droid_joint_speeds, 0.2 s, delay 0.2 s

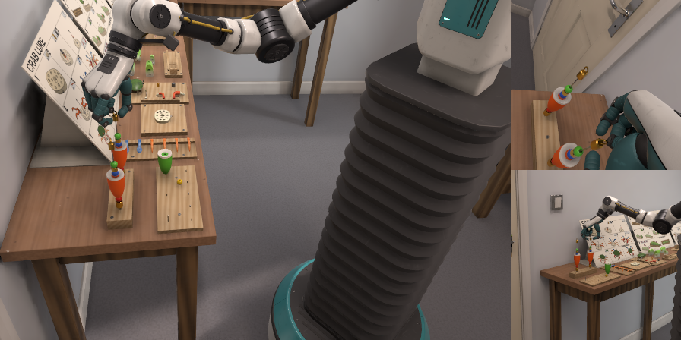R joints 34 35 75 47 -77 -25, 565 -455 183, 1 0 -100, 96 29 1, 10, tips 18 29 106, 17 65 108, 6 43 74, -10 41 66, -21 39 60. Torso joints 449. Base. Camera 949 247 691, -61 -49 -62, -69 72 10

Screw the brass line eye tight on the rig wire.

[0.00, 0.00, 0.00, 0.00, 0.00, 0.00, 0.97, 0.000, 0.000, 0.000, 0.000, 0.000, 0.000, 0.000, 0.000, 0.000, 0.000, 0.000, 0.000, 0.000, 0.000, 0.000, 0.000, 0.000, 0.000, 0.00]
